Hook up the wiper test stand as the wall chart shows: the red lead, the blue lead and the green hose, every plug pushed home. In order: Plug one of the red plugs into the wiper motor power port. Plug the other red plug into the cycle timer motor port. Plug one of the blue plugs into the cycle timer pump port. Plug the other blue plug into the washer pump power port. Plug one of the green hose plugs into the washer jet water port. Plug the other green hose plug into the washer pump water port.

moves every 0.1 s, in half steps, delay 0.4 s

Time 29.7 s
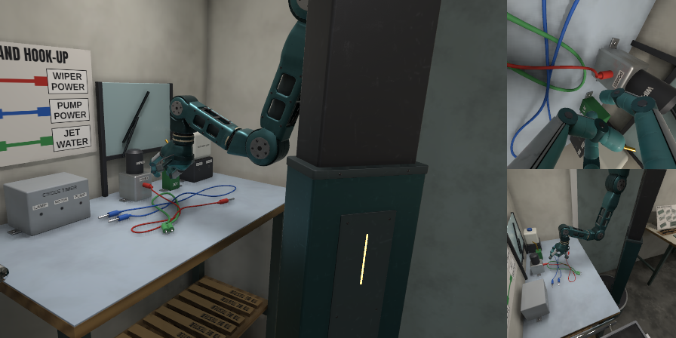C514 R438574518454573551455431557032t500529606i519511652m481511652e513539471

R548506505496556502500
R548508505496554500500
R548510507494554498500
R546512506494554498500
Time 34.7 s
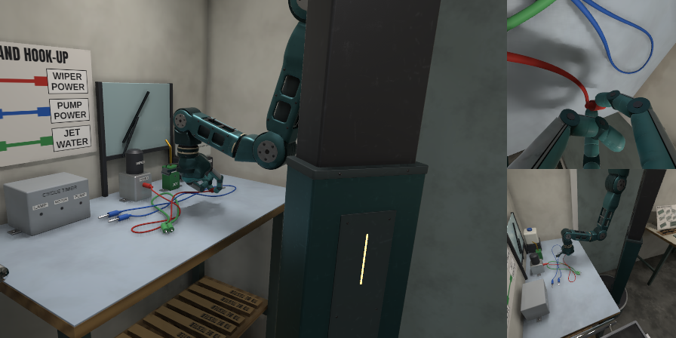C514 R471583514538577552546436561022t500529606i513507650m488507650e516540469

R435486434500448504500
R433488434502446504500
R433490434502446502500
R433490434500448500500
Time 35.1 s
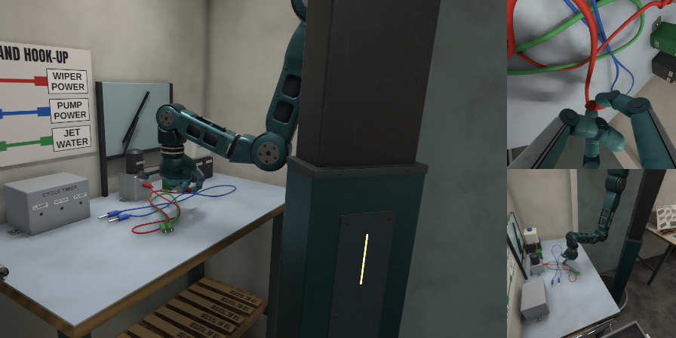C514 R456579499514576563519435574022t500529606i513507650m488507650e514539465

R433490436500448500500
R433492438500446498500
R431492440500446498500
R429492440500446496500
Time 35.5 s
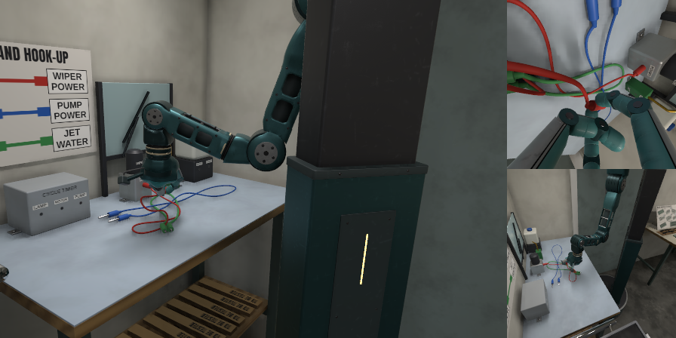C514 R441576485487575564490434575022t500529606i513507650m488507650e511539461

R427492442500448496500
R427494444500448498500
R429496450500452500500
R434498456500456500500
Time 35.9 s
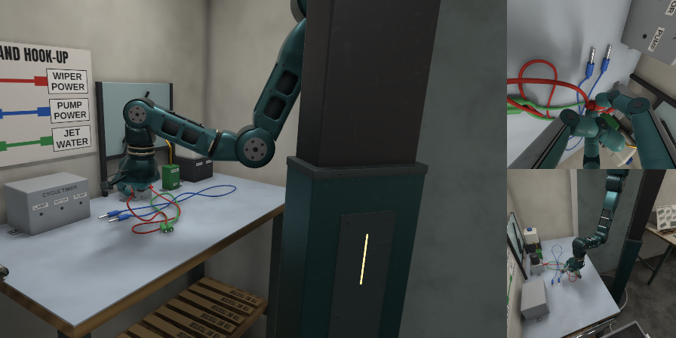C514 R425575472464575555461434565022t500529606i513507650m488507650e504536458

R445502473500468500500
R463504488500480500500
R480504497
hold
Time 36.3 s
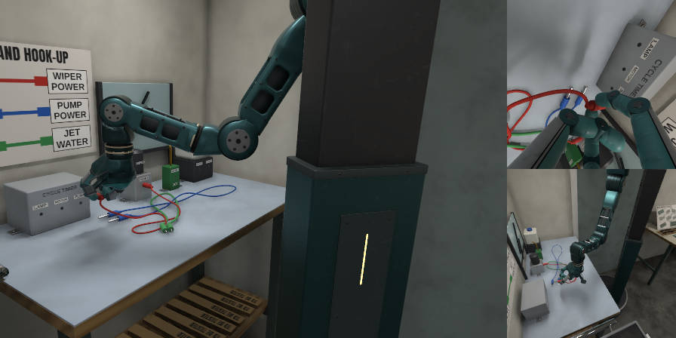C514 R409574460448576540440435546022t500529606i513507650m488507650e494532455

hold
hold
hold
hold
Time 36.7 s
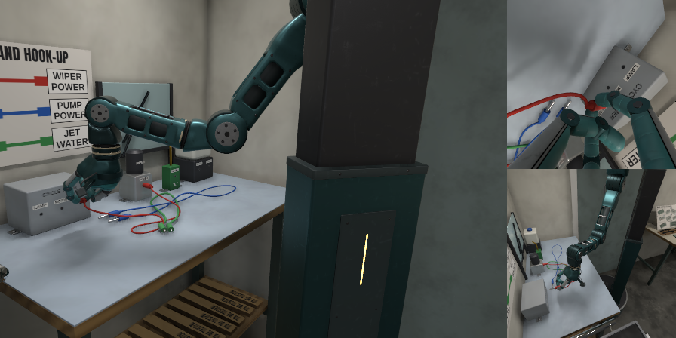C514 R402575457444576533434435538022t500529606i513507650m488507650e488528454

hold
hold
hold
hold
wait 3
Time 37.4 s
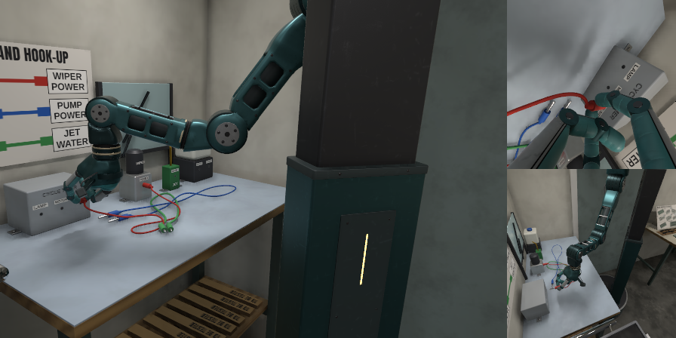C514 R402575458444576533434435538022t500529606i513507650m488507650e488528454

hold
R496518498
R492536494
R486542495498502500500
R480536499
R480522505500502500500
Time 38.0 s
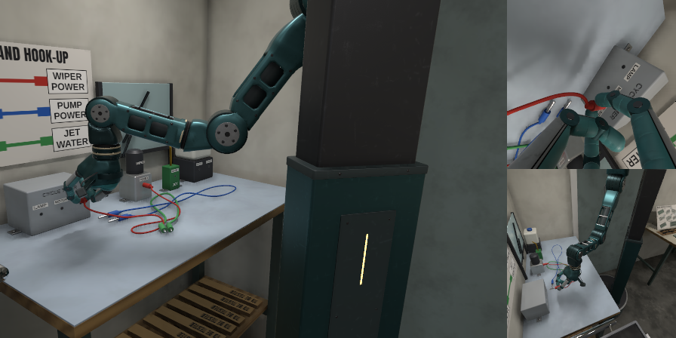C514 R402575458444576533434435538022t500529606i513507650m488507650e488528454

R484508507
R486500507
R490500507
R490498505
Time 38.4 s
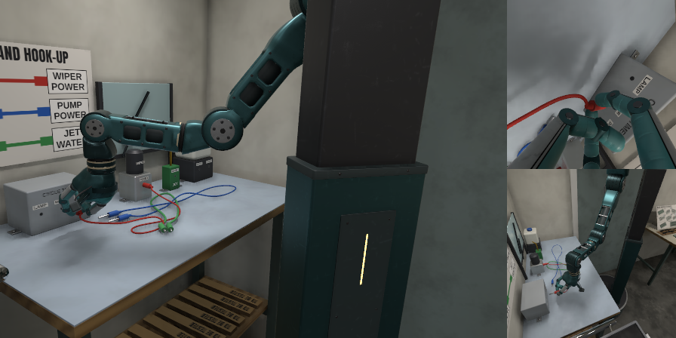C514 R398583457444576533435435539022t500529606i513507650m488507650e485526454

R490500505
hold
R498500502
hold
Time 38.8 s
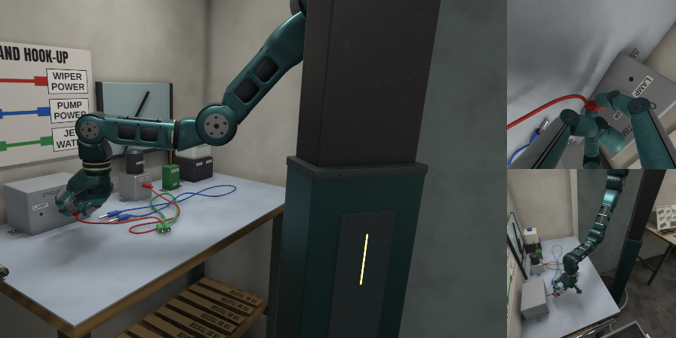C514 R396584459444576533435435539022t500529606i513507650m488507650e482524454

hold
hold
hold
hold
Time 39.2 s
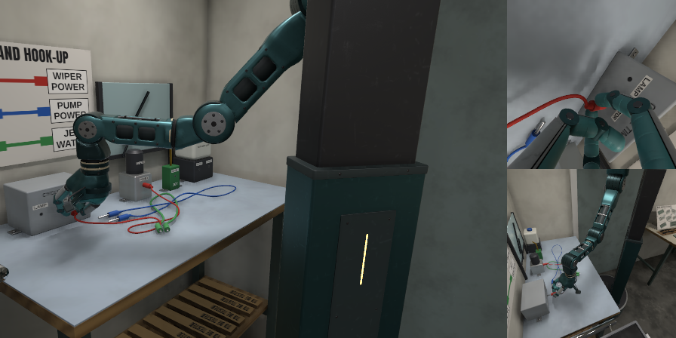C514 R394584459444576533435435539022t500529606i512507650m488507650e481523454

R494500504
R490498507
R485498509
R483498509
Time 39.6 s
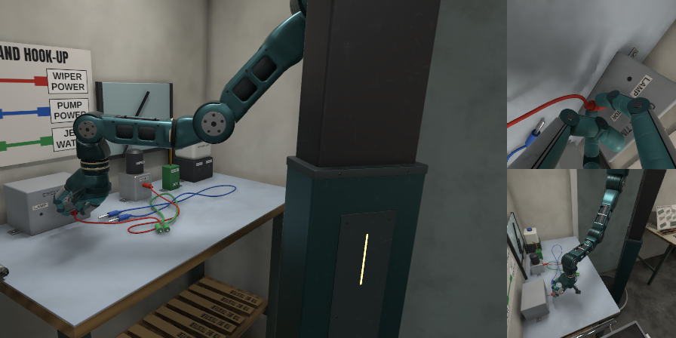C514 R394584459444576533435435539022t500529606i512507650m488507650e480523454

R481498511
R481500511
R479498511
R475496513
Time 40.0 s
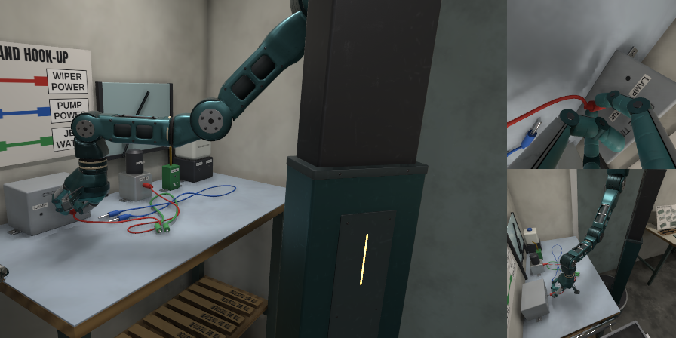C514 R393583460444576533435435539022t500529606i512507650m488507650e479521455

R473496515
R471498516
Rt500500499
Rt500500498
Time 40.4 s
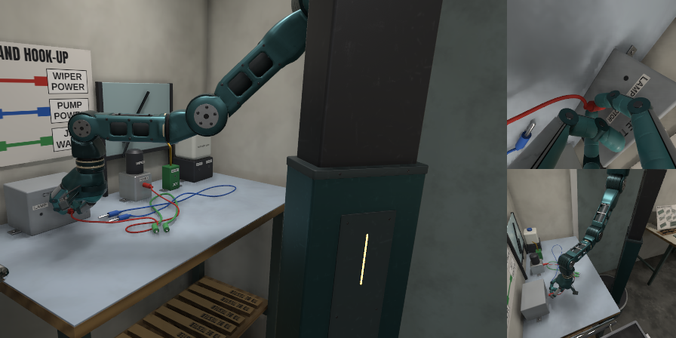C514 R391584461445577533434436539022t500529606i512507649m488507649e476519455

hold
hold
hold
R492498506500500502500
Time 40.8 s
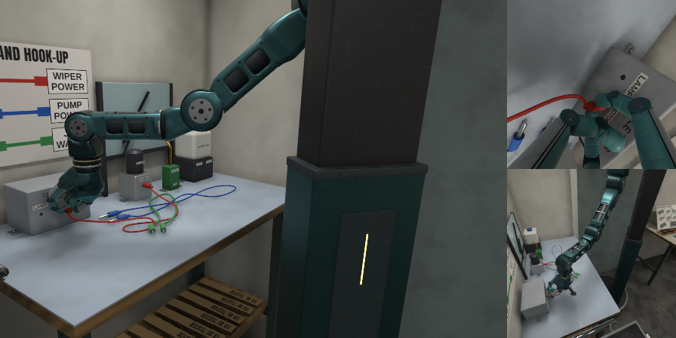C514 R389584462445577533434436539022t500529606i512507649m488507649e473517455

R498500502
R500500502500500500500
hold
R498500502
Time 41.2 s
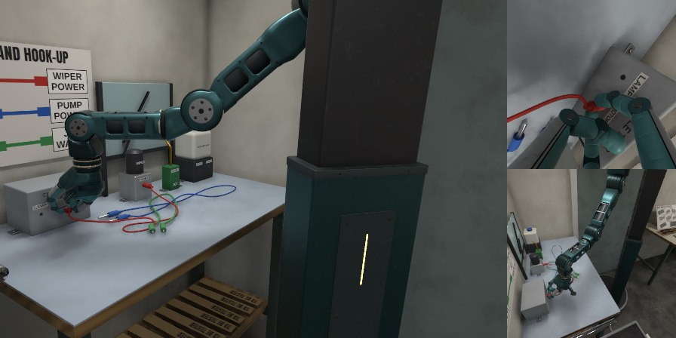C514 R389584462445577533434436539022t500529604i512507649m488507649e473516455

hold
Rt500500499i501501498m499501498
Ri508505499m492505499
hold
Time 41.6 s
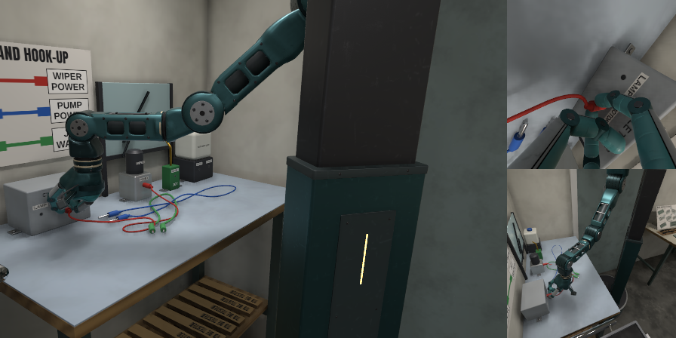C514 R389584462445577533434436539022t500529604i512507649m488507649e474517455

Rt500500501i508505498m492505498
Rt500500502i505503502m495503502
Ri501500503m499500503
Rt500500502i496498503m504498503
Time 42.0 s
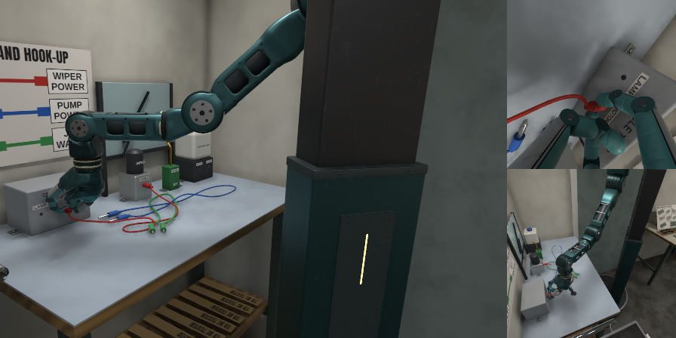C514 R389584462445576533434435539027t500529603i516509648m484509648e474517455

Ri497498503m503498503
hold
hold
hold
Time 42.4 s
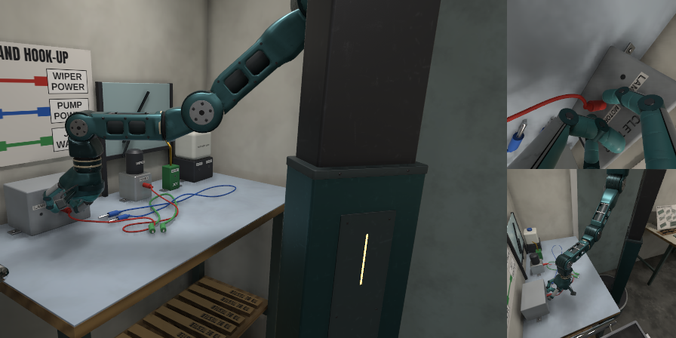C514 R389584462445576533434436539037t500529605i522513650m478513650e474517455

R504484498
R508466498500498500500
R522458499500488500500
R536462506500474500500
R543472516500460500500
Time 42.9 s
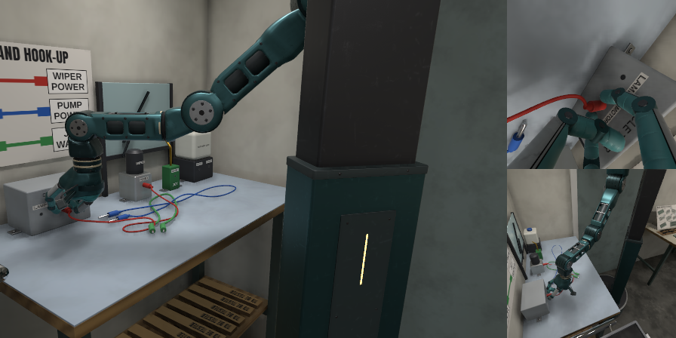C514 R389584462445576533434436539033t500529606i519511652m481511652e474517455

R545484524500450500500
R542494530500446500500
R538498532500446500500
R534502532502446500500
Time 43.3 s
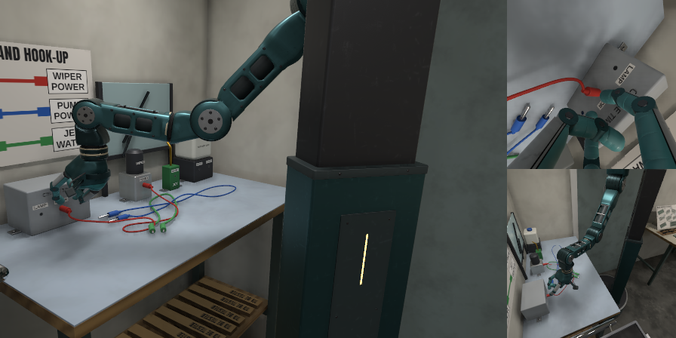C514 R393576462442576528431436533032t500529606i519511653m481511652e480523457

R532506532502446498500
R530508532500446500500
R528510532500446500500
R526510533500446500500
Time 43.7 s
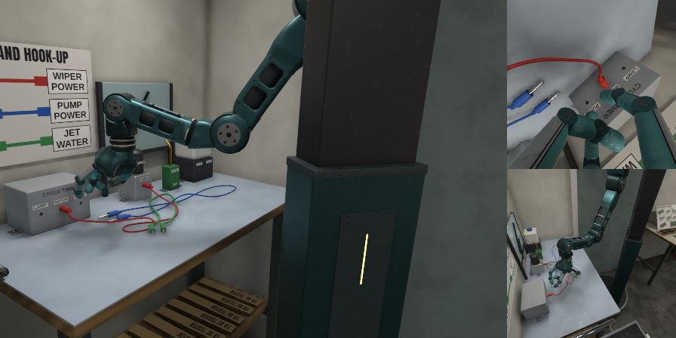C514 R402573467435576504424435505032t500529606i519511653m481511652e491530463

R526514533500446500500
R524518531500446500500
R522520531502448500500
R520522529502452500500
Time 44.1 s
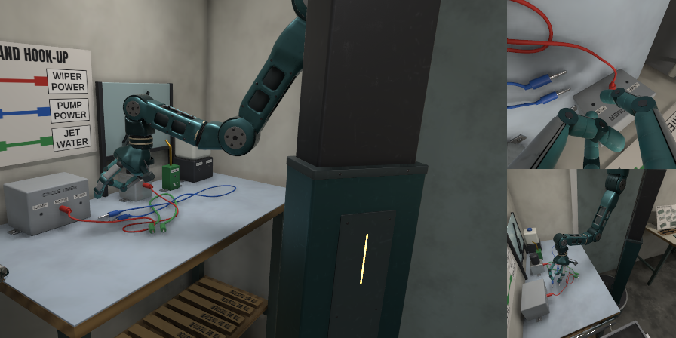C514 R409575473439576478428435474032t500529606i519511653m481511652e495532468

R519526527500456500500
R513526519500468500500
R509524511502480500500
R504516504502490500500
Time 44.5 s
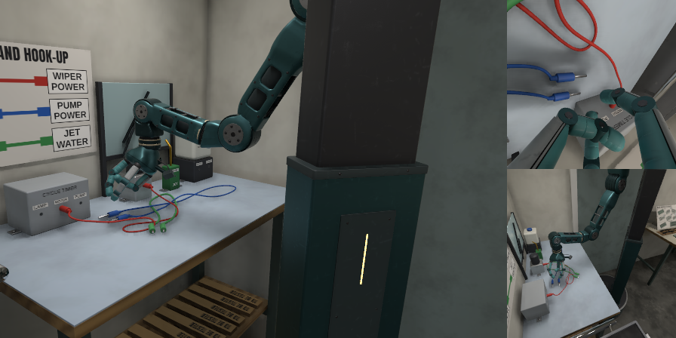C514 R414579479452576457444435449032t500529606i519511653m481511652e494531474

hold
hold
hold
R502514502500504500500
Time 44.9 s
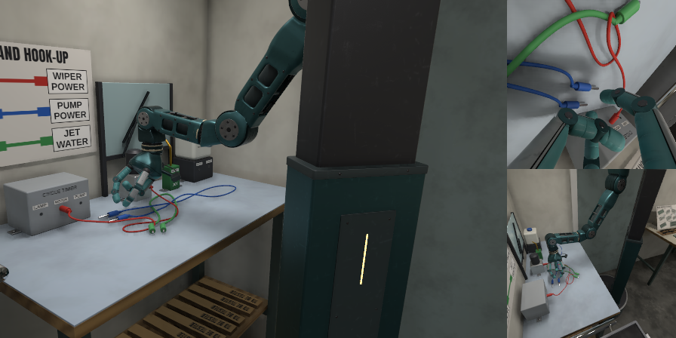C514 R418584483464576446458435436032t500529606i519511653m481511652e492529478

R504528502500506500500
R504532502
R504530500500504500500
R502526500
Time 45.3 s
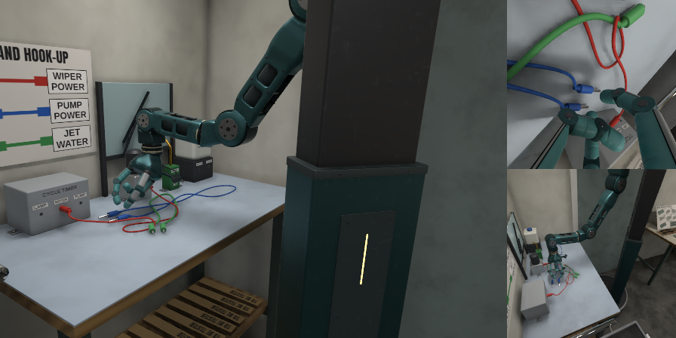C514 R418585483465576446459436435032t500529606i519511653m481511652e492529478

R500520500
R500510500
hold
hold
